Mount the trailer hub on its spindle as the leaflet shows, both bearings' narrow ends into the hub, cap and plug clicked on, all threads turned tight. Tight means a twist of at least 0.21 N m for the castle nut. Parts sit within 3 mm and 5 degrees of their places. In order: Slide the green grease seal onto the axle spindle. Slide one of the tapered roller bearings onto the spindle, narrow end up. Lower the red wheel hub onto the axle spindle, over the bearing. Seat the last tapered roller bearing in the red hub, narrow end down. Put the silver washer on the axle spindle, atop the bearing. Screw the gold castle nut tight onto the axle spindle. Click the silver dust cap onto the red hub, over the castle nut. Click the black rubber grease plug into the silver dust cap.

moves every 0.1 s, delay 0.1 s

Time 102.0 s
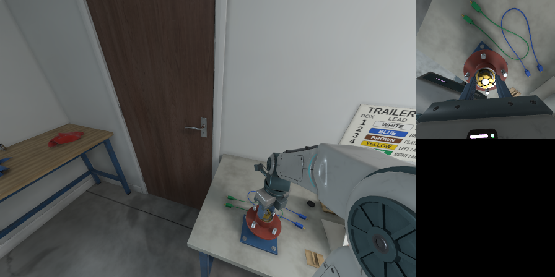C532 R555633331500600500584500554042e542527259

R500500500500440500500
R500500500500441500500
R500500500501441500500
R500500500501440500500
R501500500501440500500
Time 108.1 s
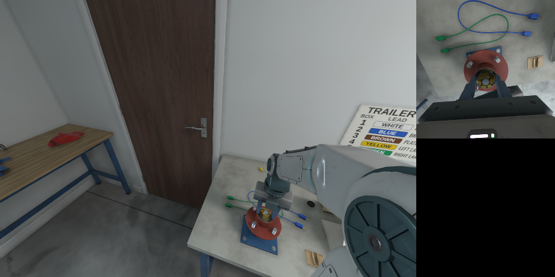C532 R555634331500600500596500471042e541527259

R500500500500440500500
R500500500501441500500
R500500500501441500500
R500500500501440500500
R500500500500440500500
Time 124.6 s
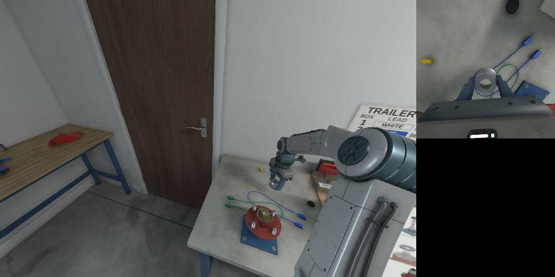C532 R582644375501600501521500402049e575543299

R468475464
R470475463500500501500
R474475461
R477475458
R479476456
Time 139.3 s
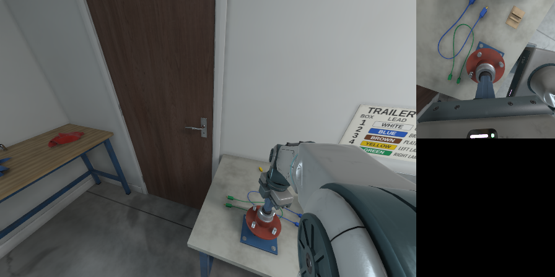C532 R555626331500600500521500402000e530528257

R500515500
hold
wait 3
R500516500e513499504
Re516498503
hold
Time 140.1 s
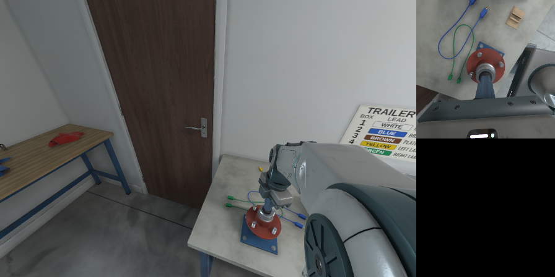C532 R555626331501600501521501402000e531528257

R500515500e513499505
R500508500e511499501
R500497500e505500496
R500480499e496501490
R500462498e489502484
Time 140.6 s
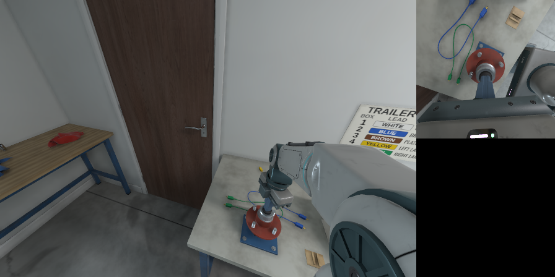C532 R555624330500600500521500402000e535528254

R498456492
R495458485
R494464479
R493471478500499500540
R494480482499500500540e496505478
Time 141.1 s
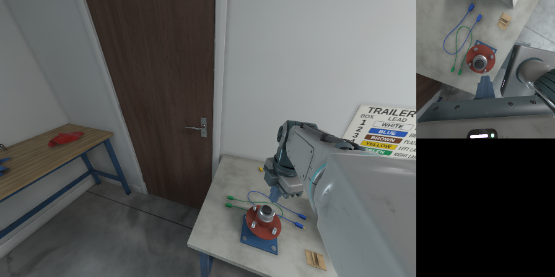C532 R553603323500600501521501402000e527530243

R495486487499500500540e502503484
R498493493499500500534
R500498497500500500500
R500500500
hold
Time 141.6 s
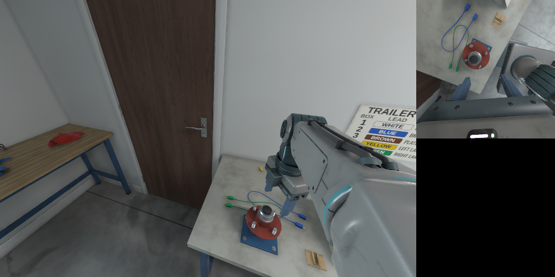C532 R552598318500600500521500402070e526532235

hold
hold
hold
hold
hold
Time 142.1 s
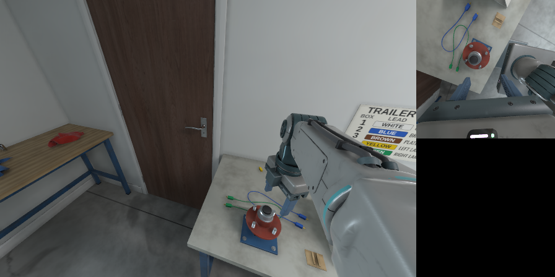C532 R551598318500600500521500402070e526532235

hold
hold
hold
hold
hold
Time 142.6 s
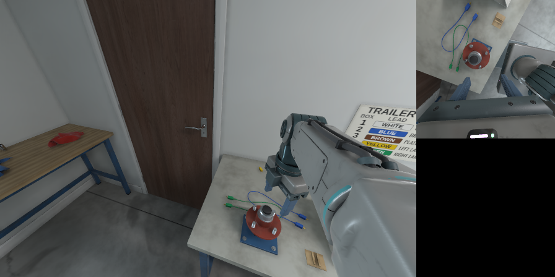C532 R551598318500600500521500402070e526532235

done
